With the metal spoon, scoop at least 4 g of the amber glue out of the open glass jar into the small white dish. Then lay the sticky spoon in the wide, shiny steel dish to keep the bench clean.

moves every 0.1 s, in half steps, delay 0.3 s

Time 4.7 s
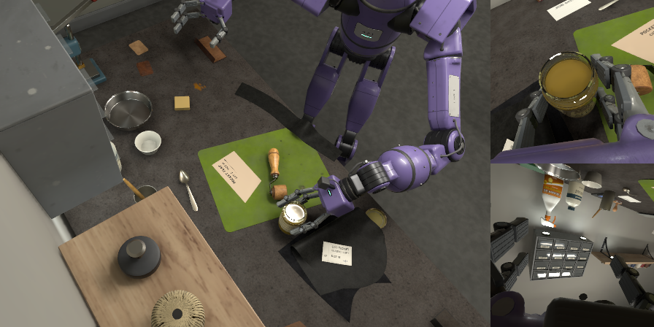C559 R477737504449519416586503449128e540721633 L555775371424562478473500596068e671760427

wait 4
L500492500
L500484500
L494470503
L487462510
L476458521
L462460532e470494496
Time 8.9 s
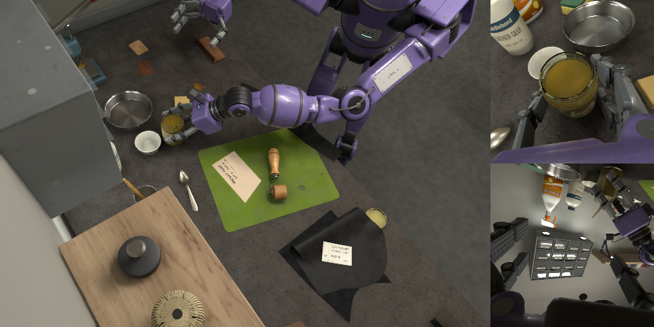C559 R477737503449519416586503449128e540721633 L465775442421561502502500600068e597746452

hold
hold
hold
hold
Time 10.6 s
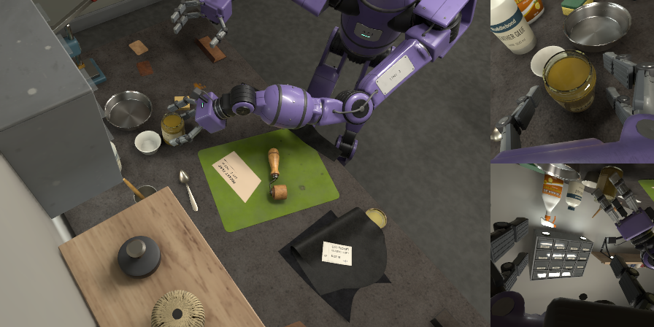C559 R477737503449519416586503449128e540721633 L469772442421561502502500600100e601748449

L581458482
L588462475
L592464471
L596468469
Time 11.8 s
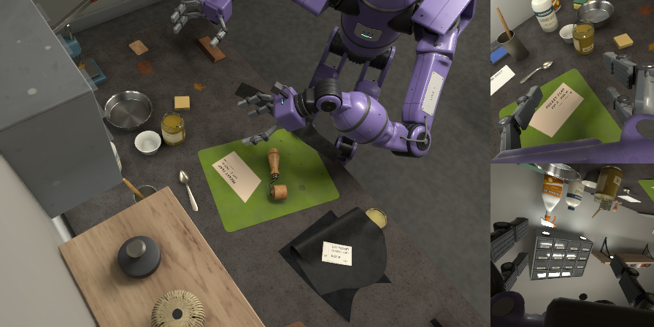C559 R477737503449519416586503449128e540721633 L524747428421561501502500600100e644755426

L588470469e571488492
L574476475
L557482480
L534488489
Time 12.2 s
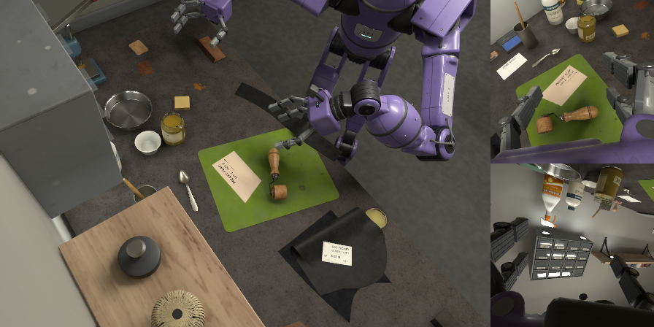C559 R477737503449519416586503449128e540721633 L545740421421561501502500600100e661753423

L514494494
hold
hold
hold
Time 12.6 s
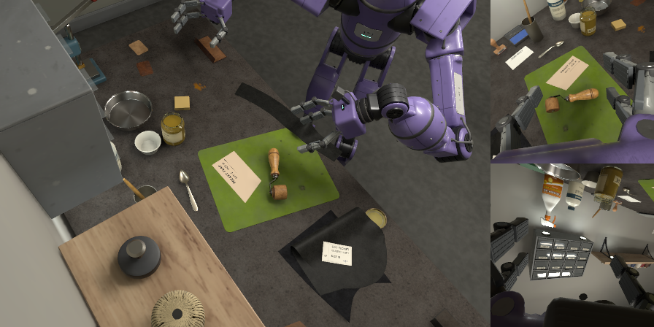C559 R477737503449519416586503449128e540721633 L558736417421561502502500600100e672751422

R501500482497502494496
R503502463494502486488
R502504442492504480500
R503506426489506475479
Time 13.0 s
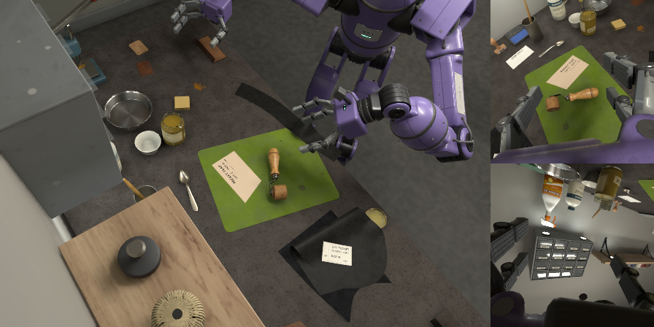C559 R477737503449519416586503449128e540721633 L558736416421561502502500600100e672751422

R503506415487508470500
R505506411487508467474e415556418
R505508411489508466500e418546409
R505510414492508466492e424534406
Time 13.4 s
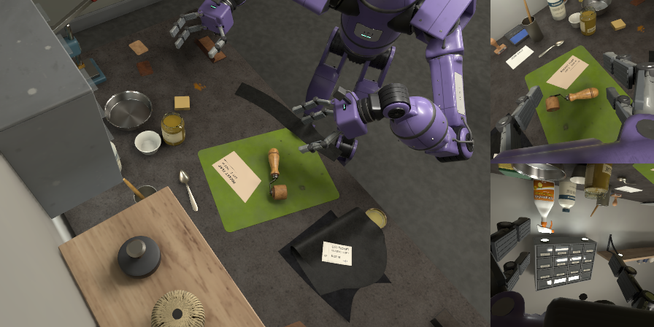C559 R478738489450521416583484446118e528729625 L558736417421561502502500600100e672751422

R506512418492510466500e430522404
R506512418492510466490e437514405
R506512421494510466500e442508405
R505512422494510466490
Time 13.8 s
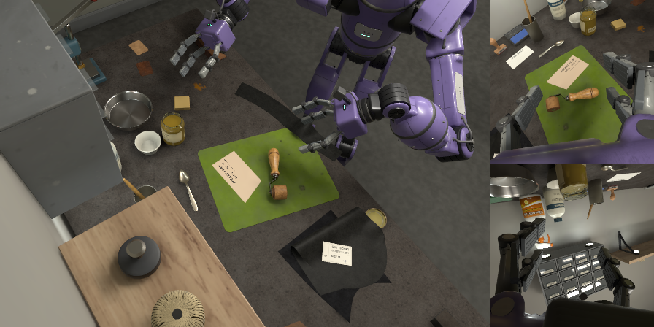C559 R479740470450527418572460443090e510740606 L558736416421561502502500600100e672751423

R505516425496512465500
R505514428496512465490
R506516429497512466500
R504518431497512466490e481512409
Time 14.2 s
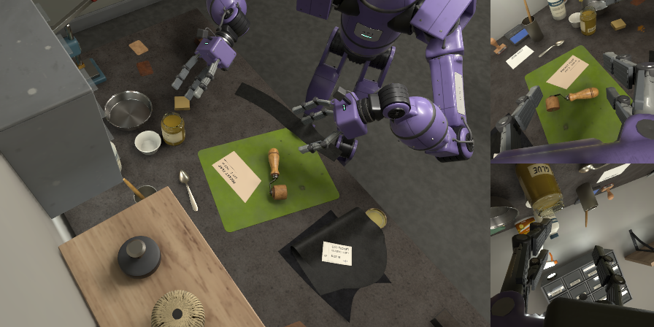C559 R480743452451536420553440440072e497742584 L558736416421561502502500600100e672751422

R503518432499514467500e488522411
R504520436499516467491
R506518438500516466500
R504518439502516467491
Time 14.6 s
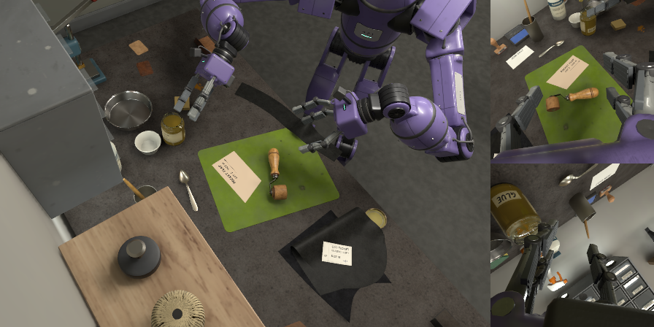C559 R481747436454547424529428438054e491742564 L558736416421561502502500600100e672751422

R504518442503518469500
R504522445503518469492
R504522448504518470500
R503522449506520472495
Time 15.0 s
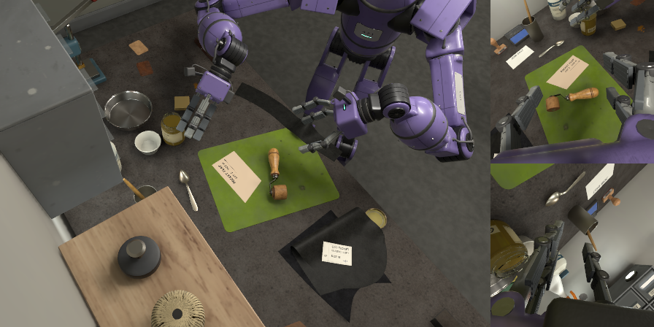C559 R481751423457558431502424435038e490747544 L558736416421561502502500600100e672751422

R503520452507522470500
R504522453509522472500
R504522456510522473500
R504522459510522473500
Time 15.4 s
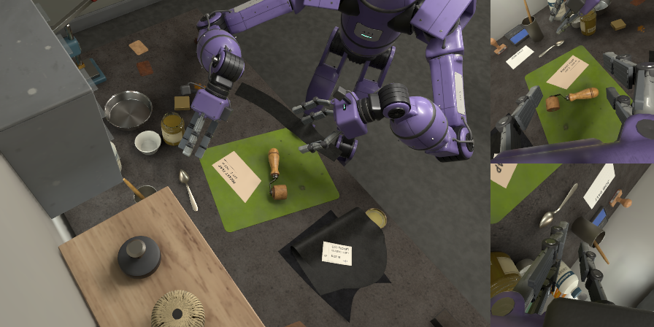C559 R482756411462570440475430434026e493750525 L558736416421561502502500600100e672751422

R503522463510524476500
R503524466511524477497
R503524466514524477500
R503524469516524479500
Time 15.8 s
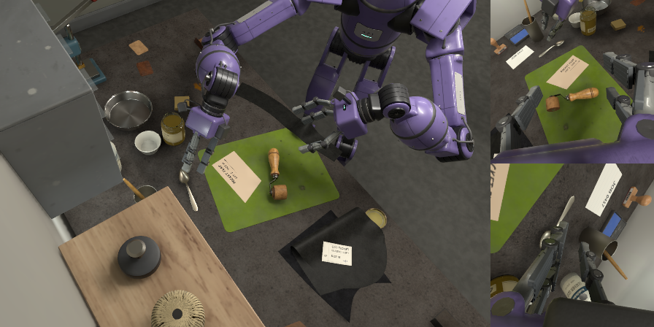C559 R483761401469582451450443435026e499749508 L558736416421561502502500600100e672751422

R503524472517524480500
R502524476517524480500
R501524479518524482500
R501524482520524483500
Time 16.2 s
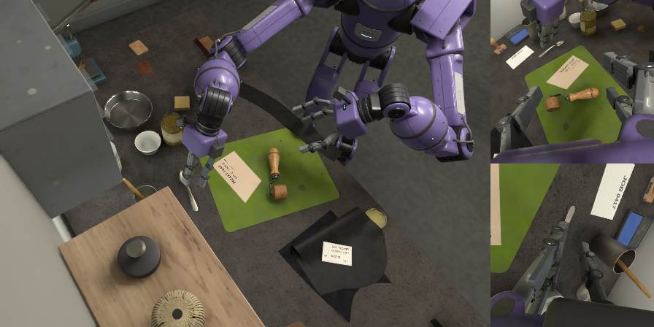C559 R483767394477591467430461441025e505745493 L558736416421561502502500600100e672751422

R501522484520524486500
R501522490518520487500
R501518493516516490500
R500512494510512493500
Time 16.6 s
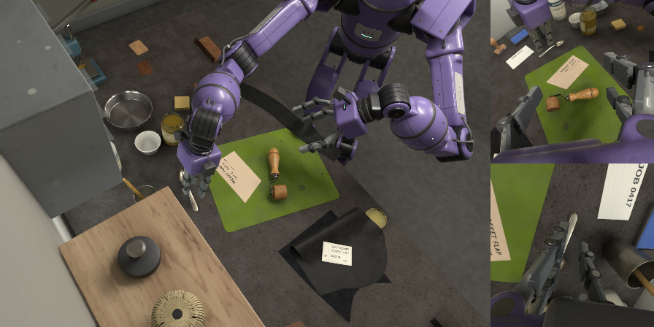C559 R484772390486598485415480451023e513736479 L558736416421561502502500600100e672751422

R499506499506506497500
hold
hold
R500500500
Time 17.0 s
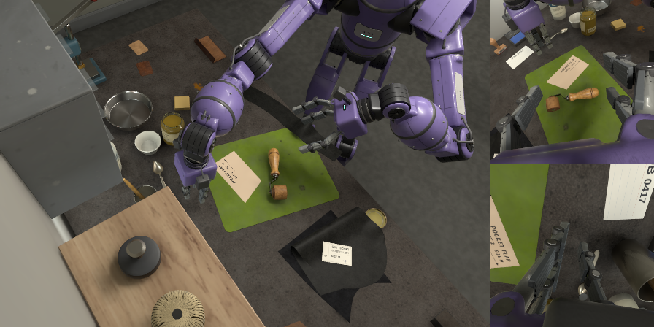C559 R484775388492600496409492459023e522724468 L558736416421561502502500600100e672751422

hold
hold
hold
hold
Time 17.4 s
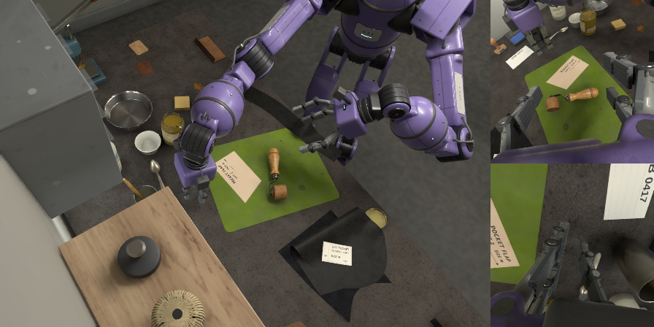C559 R484776388492600497409491459023e523723467 L558736416421561502502500600100e672751422

R489500506497500503500
R476500513497500506500
R462502521497500508500
R455502522496500510500
R448504524496500507500
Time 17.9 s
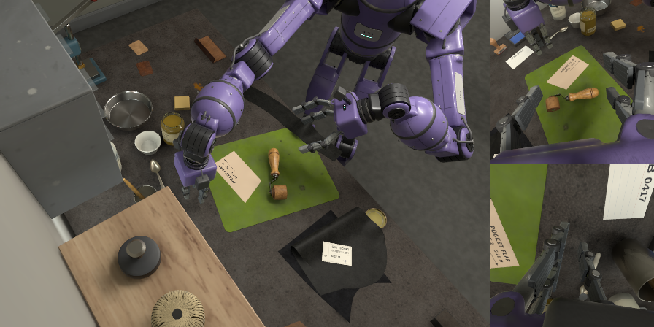C559 R483775389491600496409490459023e522725468 L558736416421561502502500600100e672751422

R446504520497500506500
R450506515
R458508511
R466504508
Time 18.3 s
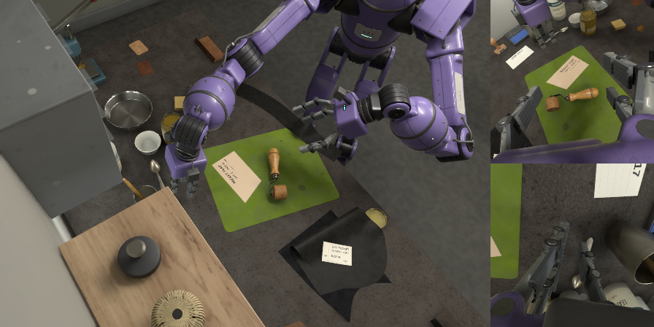C559 R474776393485599493410483459023e516729474 L558736416421561502502500600100e672751422

R476502504
R486502503
hold
hold
